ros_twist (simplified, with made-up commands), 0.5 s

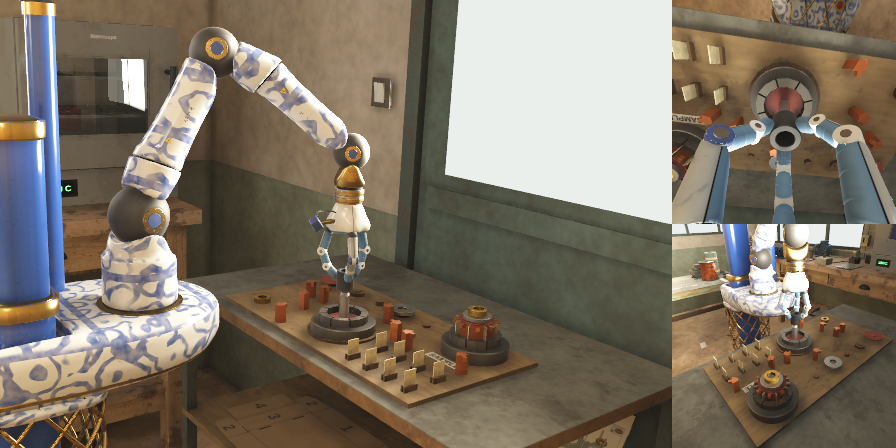R 449 -139 140, 0 0 -100, 41 91 0, 30, tips 0 -21 146, 21 12 146, -21 12 146. Base. Camera -486 -1284 583, 60 76 -23, 79 -61 5

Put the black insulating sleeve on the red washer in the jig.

twist: {linear: {x: -0.003, y: -0.002, z: -0.013}, angular: {x: -0.01, y: -0.02, z: 0.00}}
gripper: {position: 0.016}
thumb: {thumb_x: 0.000, thumb_y: 0.000, thumb_z: 0.000}
index: {index_x: 0.000, index_y: 0.000, index_z: 0.000}
middle: {middle_x: 0.000, middle_y: 0.000, middle_z: 0.000}
cmd_vel: {linear: {x: 0.000, y: 0.000}, angular: {z: 0.000}}
